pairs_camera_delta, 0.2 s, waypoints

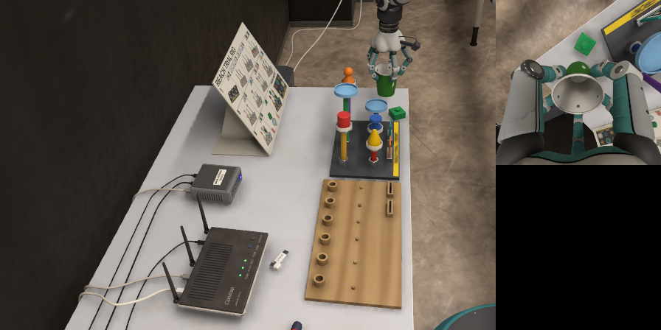R 452 -304 1873, 11 78 61, -99 0 17, 70, tips 0 -43 146, 42 -14 146, 25 34 146, -25 34 146, -42 -14 146. Base. Camera 1087, -10 -79 -61

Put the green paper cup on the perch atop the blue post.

position x=+1 y=+5 z=-94 rotation rx=-0.7 ry=-1.7 rz=-0.9 grip=-17 thumb thumb_x=+0 thumb_y=+8 thumb_z=-1 index index_x=-9 index_y=+3 index_z=-2 middle middle_x=-6 middle_y=-8 middle_z=-2 ring ring_x=+7 ring_y=-8 ring_z=-3 little little_x=+9 little_y=+3 little_z=-2 | base forward=+0 left=+0 turn_left=+0.1
